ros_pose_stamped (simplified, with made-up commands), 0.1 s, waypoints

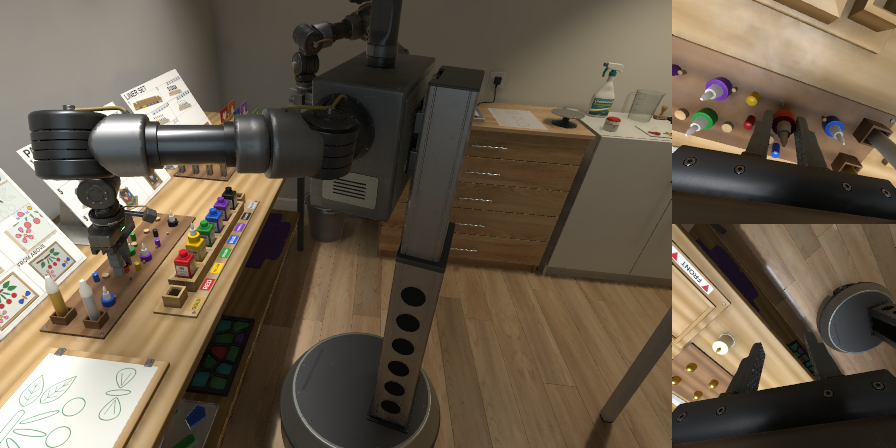R 416 -443 174, 0 0 -100, -98 18 0, 50. L 536 340 47, 0 0 -100, -35 94 0, 27. Base. Camera -164 882 668, 26 -80 -54, -94 -34 5
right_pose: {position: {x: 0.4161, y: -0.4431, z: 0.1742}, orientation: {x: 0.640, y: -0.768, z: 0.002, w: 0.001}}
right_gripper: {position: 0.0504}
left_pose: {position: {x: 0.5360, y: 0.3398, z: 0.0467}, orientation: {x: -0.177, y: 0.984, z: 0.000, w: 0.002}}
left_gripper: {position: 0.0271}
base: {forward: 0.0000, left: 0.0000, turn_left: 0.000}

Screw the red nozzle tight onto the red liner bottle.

right_pose: {position: {x: 0.4159, y: -0.4429, z: 0.1743}, orientation: {x: 0.640, y: -0.768, z: 0.001, w: -0.001}}
left_pose: {position: {x: 0.5218, y: 0.3347, z: 0.0598}, orientation: {x: -0.301, y: 0.954, z: 0.000, w: 0.003}}
left_gripper: {position: 0.0152}
